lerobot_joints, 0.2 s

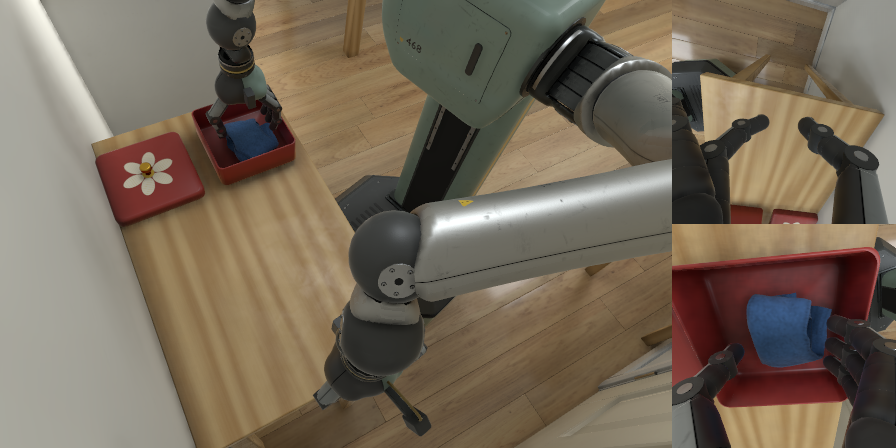R joints 128 50 -124 136 -71 14 7, 389 -235 63, 0 0 -100, -96 27 0, 81, tips 0 -50 145, 23 49 146, 0 49 146, -23 49 147. L joints 128 32 -130 86 -75 33 -50, 593 272 151, 0 0 -100, 99 -13 0, 28, tips 0 23 145, 23 -99 133, 0 -23 147, -23 -99 133. Torso joints 604. Base. Camera 721 307 784, -38 -31 -87, -73 68 7
{"right_j1.pos": 128.1, "right_j2.pos": 49.8, "right_j3.pos": -124.1, "right_j4.pos": 135.7, "right_j5.pos": -70.9, "right_j6.pos": 13.6, "right_j7.pos": 6.6, "right_grip.pos": 65, "right_thumb_x.pos": 0.0, "right_thumb_y.pos": -50.1, "right_thumb_z.pos": 144.6, "right_index_x.pos": 23.0, "right_index_y.pos": 49.1, "right_index_z.pos": 146.4, "right_middle_x.pos": 0.0, "right_middle_y.pos": 48.9, "right_middle_z.pos": 146.3, "right_ring_x.pos": -23.0, "right_ring_y.pos": 48.8, "right_ring_z.pos": 146.6, "left_j1.pos": 128.2, "left_j2.pos": 31.6, "left_j3.pos": -129.6, "left_j4.pos": 85.7, "left_j5.pos": -75.3, "left_j6.pos": 32.8, "left_j7.pos": -50.1, "left_grip.pos": 22, "left_thumb_x.pos": 0.0, "left_thumb_y.pos": 23.4, "left_thumb_z.pos": 144.8, "left_index_x.pos": 23.0, "left_index_y.pos": -98.7, "left_index_z.pos": 132.6, "left_middle_x.pos": 0.0, "left_middle_y.pos": -22.5, "left_middle_z.pos": 146.8, "left_ring_x.pos": -23.0, "left_ring_y.pos": -98.8, "left_ring_z.pos": 132.6, "t1.pos": 604.3, "forward.pos": 0.0, "left.pos": 0.0, "turn_left.pos": 0.0}

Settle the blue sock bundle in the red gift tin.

{"right_j1.pos": 124.8, "right_j2.pos": 48.8, "right_j3.pos": -127.1, "right_j4.pos": 135.2, "right_j5.pos": -67.8, "right_j6.pos": 8.4, "right_j7.pos": 6.9, "right_grip.pos": 65, "right_thumb_x.pos": 0.0, "right_thumb_y.pos": -49.9, "right_thumb_z.pos": 144.5, "right_index_x.pos": 23.0, "right_index_y.pos": 49.5, "right_index_z.pos": 146.4, "right_middle_x.pos": 0.0, "right_middle_y.pos": 48.6, "right_middle_z.pos": 146.5, "right_ring_x.pos": -23.0, "right_ring_y.pos": 48.4, "right_ring_z.pos": 146.5, "left_j1.pos": 128.2, "left_j2.pos": 31.7, "left_j3.pos": -129.6, "left_j4.pos": 85.8, "left_j5.pos": -75.3, "left_j6.pos": 32.8, "left_j7.pos": -50.1, "left_grip.pos": 22, "left_thumb_x.pos": 0.0, "left_thumb_y.pos": 23.3, "left_thumb_z.pos": 144.8, "left_index_x.pos": 23.0, "left_index_y.pos": -102.4, "left_index_z.pos": 129.0, "left_middle_x.pos": 0.0, "left_middle_y.pos": -22.5, "left_middle_z.pos": 146.9, "left_ring_x.pos": -23.0, "left_ring_y.pos": -102.4, "left_ring_z.pos": 129.0, "t1.pos": 604.1, "forward.pos": 0.0, "left.pos": 0.0, "turn_left.pos": 0.0}
